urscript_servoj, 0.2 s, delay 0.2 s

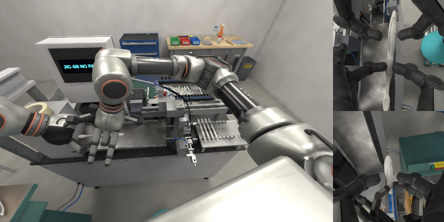R joints 90 13 -76 107 -94 85 114, 410 81 1187, 12 32 -94, -94 35 0, 26, tips 0 -23 129, 23 101 131, 0 21 130, -23 101 131. L joints 104 61 -104 124 -70 49 -149, 426 123 1180, 10 -62 -78, -89 29 -35, 7, tips 0 15 129, 23 -78 146, 0 -10 131, -23 -85 143. Torso joints 811. Base. Head -20 46. Camera 126 -27 1542, 66 -24 -72, -34 -94 0
servoj([1.5703, 0.2215, -1.3244, 1.8610, -1.6400, 1.4885, 1.9962]) # right
rq_move(203) # right
set_thumb([0.000, -0.023, 0.129]) # right
set_index([0.023, 0.101, 0.131]) # right
set_middle([0.000, 0.021, 0.130]) # right
set_ring([-0.023, 0.101, 0.131]) # right
servoj([1.8136, 1.0666, -1.8106, 2.1592, -1.2134, 0.8539, -2.6036]) # left
rq_move(240) # left
set_thumb([0.000, 0.015, 0.129]) # left
set_index([0.023, -0.078, 0.146]) # left
set_middle([0.000, -0.010, 0.131]) # left
set_ring([-0.023, -0.085, 0.143]) # left
set_torso([0.811])
set_base([0.000, 0.000, 0.0000])
set_head([-0.3494, 0.7982])

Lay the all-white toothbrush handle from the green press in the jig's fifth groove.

servoj([1.5622, 0.2190, -1.3313, 1.8586, -1.6504, 1.4807, 1.9950]) # right
set_index([0.023, 0.103, 0.128]) # right
set_ring([-0.023, 0.103, 0.128]) # right
rq_move(255) # left
set_thumb([0.000, 0.009, 0.126]) # left
set_middle([0.000, 0.001, 0.124]) # left
set_ring([-0.023, -0.089, 0.140]) # left
set_base([0.000, 0.000, 0.0004])
